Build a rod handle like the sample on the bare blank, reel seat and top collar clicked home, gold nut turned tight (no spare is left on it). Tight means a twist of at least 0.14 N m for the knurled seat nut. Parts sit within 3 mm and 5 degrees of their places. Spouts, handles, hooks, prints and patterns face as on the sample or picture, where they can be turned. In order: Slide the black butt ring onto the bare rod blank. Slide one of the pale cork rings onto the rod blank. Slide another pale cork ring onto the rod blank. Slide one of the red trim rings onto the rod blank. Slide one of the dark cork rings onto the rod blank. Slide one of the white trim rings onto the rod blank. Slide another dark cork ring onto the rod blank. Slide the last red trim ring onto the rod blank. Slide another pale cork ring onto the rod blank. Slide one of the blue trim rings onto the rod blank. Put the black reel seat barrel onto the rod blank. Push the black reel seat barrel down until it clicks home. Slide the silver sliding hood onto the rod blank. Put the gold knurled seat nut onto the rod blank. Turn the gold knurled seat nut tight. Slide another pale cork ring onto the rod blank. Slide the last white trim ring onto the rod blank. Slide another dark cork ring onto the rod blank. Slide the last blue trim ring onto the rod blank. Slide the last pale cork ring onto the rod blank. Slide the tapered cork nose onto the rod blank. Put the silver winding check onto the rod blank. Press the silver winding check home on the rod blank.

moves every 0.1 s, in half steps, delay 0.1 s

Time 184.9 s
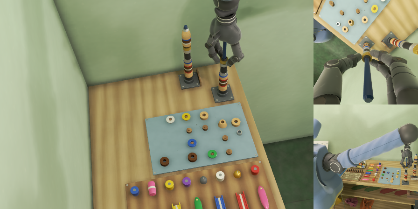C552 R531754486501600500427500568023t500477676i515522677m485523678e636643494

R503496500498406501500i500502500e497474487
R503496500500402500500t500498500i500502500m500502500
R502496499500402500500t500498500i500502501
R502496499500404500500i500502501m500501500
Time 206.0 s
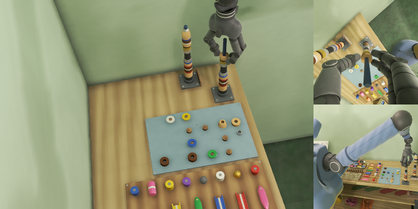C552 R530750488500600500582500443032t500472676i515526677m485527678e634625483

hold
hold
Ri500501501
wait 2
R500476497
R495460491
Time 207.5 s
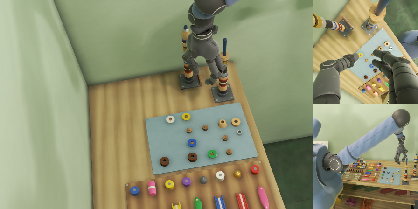C552 R509754468501600500576500435038t500469676i515530678m485529678e610625479

R431568478498520501500
R431570478500520503500
R431572478500520503500
R431572478500520503500
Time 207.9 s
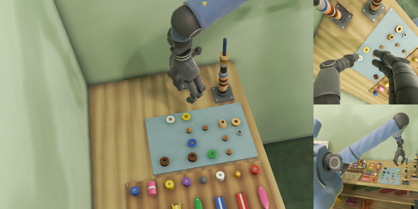C552 R493770463502600500566499425038t500469676i515530678m485529678e591633475

R440570481500518503500
R453568486500516503500
R473556491500510503500
R489536496
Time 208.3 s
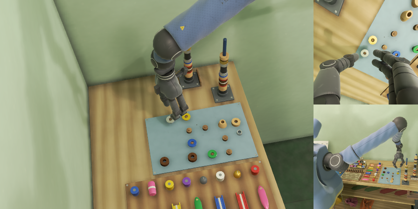C552 R480786459502600499555498417038t500469676i515530678m485529678e574642471

R500516500
hold
hold
hold
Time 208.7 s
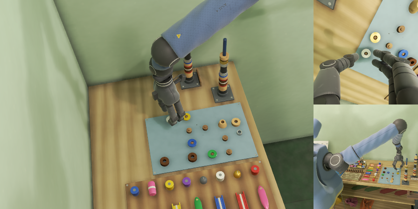C552 R478791458501600499554499416038t500469676i515530678m485529678e571645471

hold
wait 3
R502508499
R502520499
R502526499
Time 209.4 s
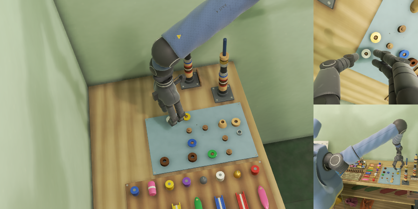C552 R478793458501600499554499416038t500469676i515530678m485529678e571645471

R502524499
R503522500
R502516499
hold
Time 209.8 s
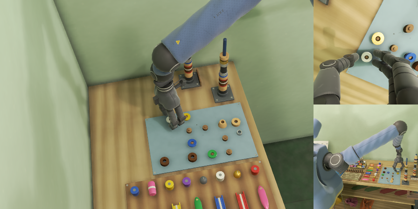C552 R478799459501600499554499416038t500469676i515530678m485529678e569649471

R503498498
R503498498t500507501i500491500m500493501
Rt500501500i500498499m500499500
Rt500507498i500494498m500495499
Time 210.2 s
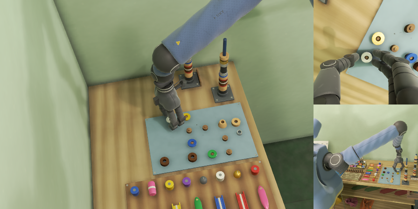C552 R478799459501600499554499416032t500472677i515526678m485527678e569649471

Rt500512496i500491497m500491497
Rt500514496i500489497m500490497
Rm500492498
Ri500492498
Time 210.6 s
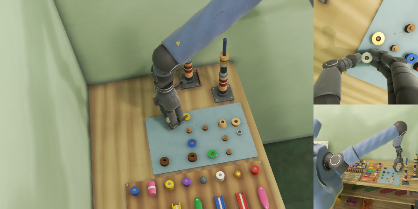C552 R478800459501600499554499416022t500478675i515522677m485523677e569649471

hold
Rm500493498
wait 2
R502476499
R506454501
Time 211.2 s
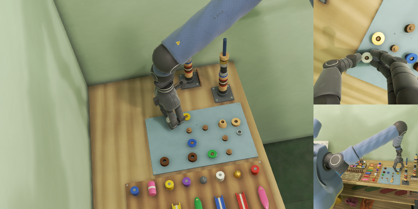C552 R478800459501600499554499416022t500478675i515522677m485522677e569649471

R521428507500496500500
R536414517500492500500
R549408523500490500500
R554408526500488500500
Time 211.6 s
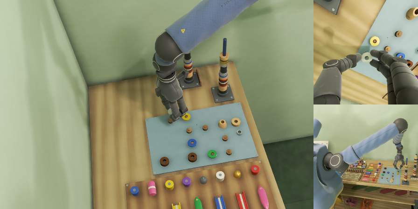C552 R482786461500600499556499417022t500478675i515522677m485522677e577642473

R555408528502486499500
R555406528500486497500
R557406527500488497500
R558406528502488499500
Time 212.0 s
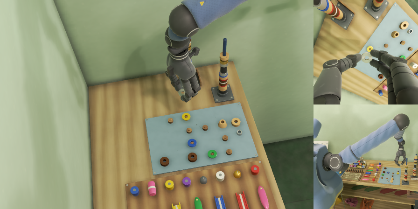C552 R495765468500600499565499424022t500478675i515522677m485522677e598630477

R558406528502486499500
R555406528500486497500
R555406528500488497500
R556408530502488499500
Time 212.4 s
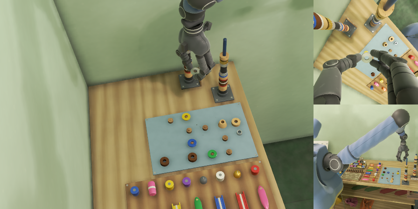C552 R505748473499600499571500430022t500478675i515522677m485522677e611623478

R559408530502486499500
R562414530502486499500
R567434534500486497500
R571458536500488497500
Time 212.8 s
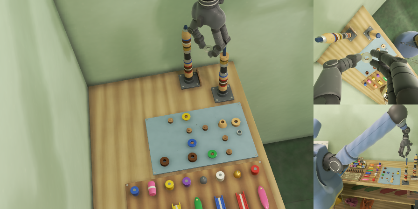C552 R517729480499600499578501437022t500478675i515522677m485522677e627615475

R559480530502490499500
R539496520502494499500
R519500508
hold
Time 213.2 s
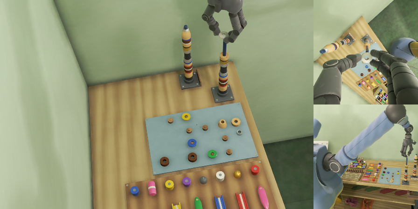C552 R530724487499600499582500443022t500478675i515522677m485522677e639613475

R503496498502500499500
hold
hold
hold
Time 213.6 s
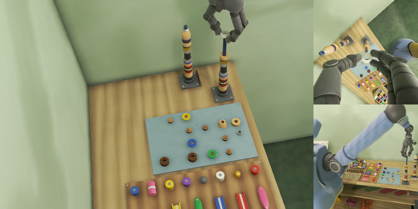C552 R530724487500600500582500443022t500478675i515522677m485522677e639613475

R502510499
R502524499
R502526499
R502524499
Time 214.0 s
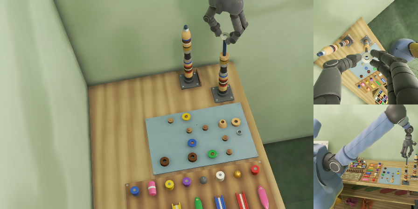C552 R530728488500600500582500443022t500478675i515522677m485522677e638615477

R503530498
R503542498
R503558498
R502566499
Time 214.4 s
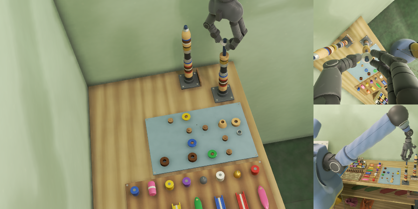C552 R530735488500600500582500443022t500478675i515522677m485522677e637618479

R502556499
R503538498t500507498i500494498m500495499
R502518496t500502500i500498500m500498500
Rt500499500i500501500m500501500
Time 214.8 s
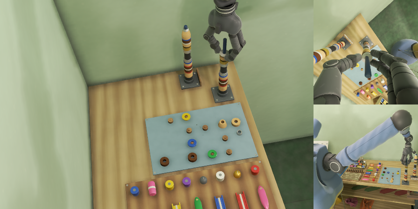C552 R530748488500600500582500443022t500478675i515522677m485523677e635625484

Rt500498500i500502500m500502500
R502498499t500497500i500504500m500504500
Rt500497500
Ri500503500
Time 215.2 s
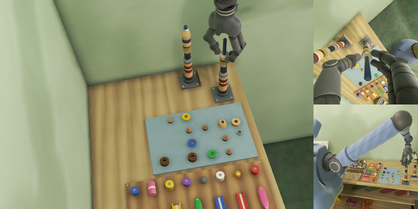C552 R530748488500600500582500443028t500475675i515525677m485525677e635625484

Rt500497500i500503500
Rt500497501m500502501
Rt500497501i500502501
Ri500502501m500502501
Rt500498500
Rm500501500
R503494498t500499500m500501500
R502476496
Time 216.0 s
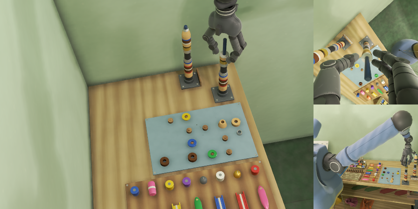C552 R530748488500600500582500443037t500469676i515529678m485529678e635625484

R496462488
R478468462
R460490432
R452518416500502500500
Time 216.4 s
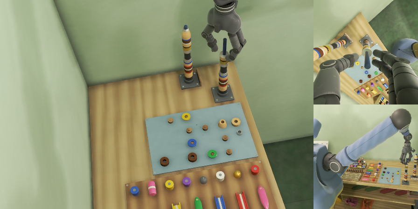C552 R528743484500600500582500443037t500469676i515529678m485529678e634622482

R454536412500504500500
R460548414500506500500
R464554416498506501500
R466556418498506501500
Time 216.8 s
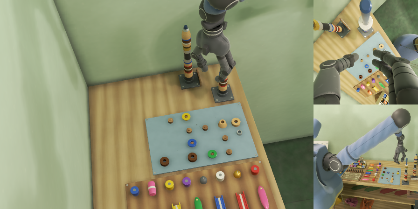C552 R518750466501600501580500441037t500469676i515529678m485529678e620624480

R464558416498506501500
R464558416498506501500
R466556418498506501500
R464556416497508502500
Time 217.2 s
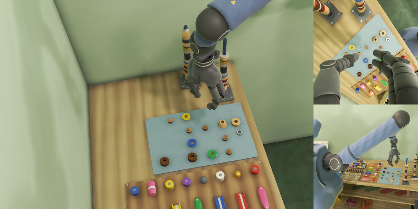C552 R510763448501600501578499437037t500469676i515529678m485529678e603627478

R464556416497508502500
R466556418498506501500
R465556420498506501500
R470560429498506501500
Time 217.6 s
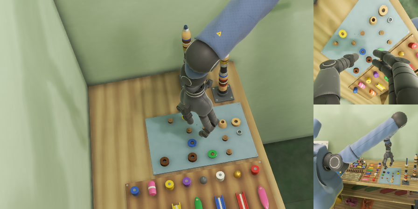C552 R502776431502600500574499433037t500469676i515529678m485529678e585631471

R477560445
R486550466
R495534484
R499514496
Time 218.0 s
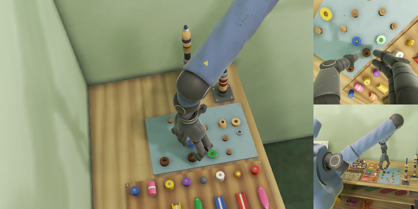C552 R496790418502600500573498431037t500469676i515529678m485529678e569637464

R502502499498502501500
hold
hold
hold
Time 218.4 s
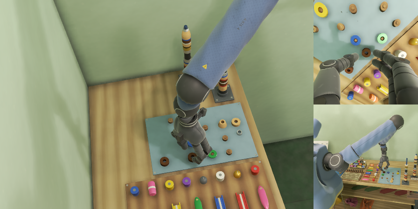C552 R496792418501600499572498431037t500469676i515529678m485529678e569638465

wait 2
R504508499
R504520499
R502528499
R500526497
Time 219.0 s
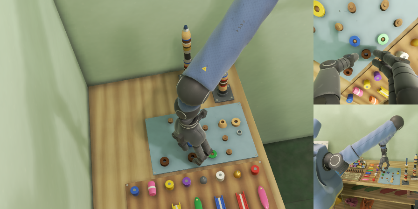C552 R496796418502600499572498431037t500469676i515529678m485529678e567640465

R502522499
R503516500
R502506499
hold
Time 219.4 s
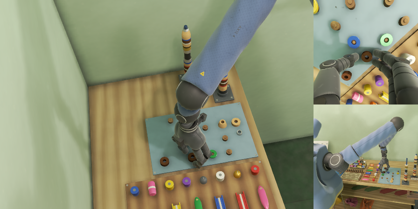C552 R496799418501600499572498431037t500470676i515529678m485529678e566642465

hold
Rt500503501i500496500m500496500
Rt500511501i500489500m500489500
Rt500504499i500496499m500496499
Rt500512496i500491497m500491497
